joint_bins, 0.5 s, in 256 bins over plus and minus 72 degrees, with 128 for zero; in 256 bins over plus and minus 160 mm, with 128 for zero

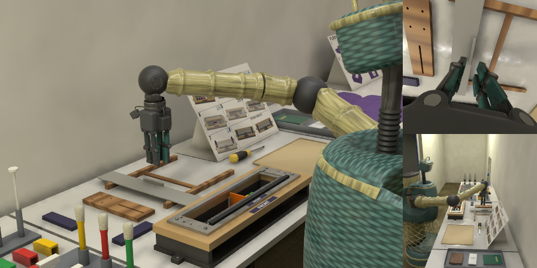R joints 103 16 93 84 102 99 -119, 766 97 113, -2 0 -100, 15 -99 0, 25. Torso joints 366. Base. Camera -621 964 698, 77 -57 -30, -60 -80 -2

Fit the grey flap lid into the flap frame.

126 125 129 120 125 129 112 57 128 128 128 128
